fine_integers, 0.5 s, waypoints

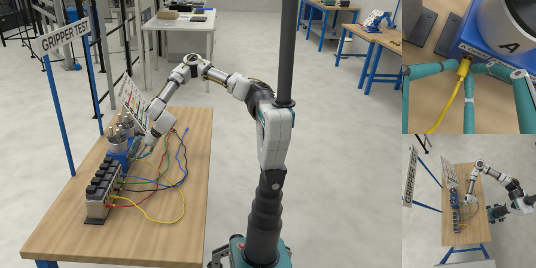R 634 -226 60, 59 -20 -78, -24 -97 6, 16, tips 0 -26 199, 7 5 200, -8 4 199. Base. Camera 386 1064 917, -6 -87 -49, -100 6 1
63373,-22560,5962,28281,-3193,9665,1582,0,-2572,19941,710,451,20001,-758,447,19935,0,0,0

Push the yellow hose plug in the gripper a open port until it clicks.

61155,-22271,5811,27446,-2854,11567,683,0,-2019,19949,110,102,19750,-310,198,19785,7,1,2
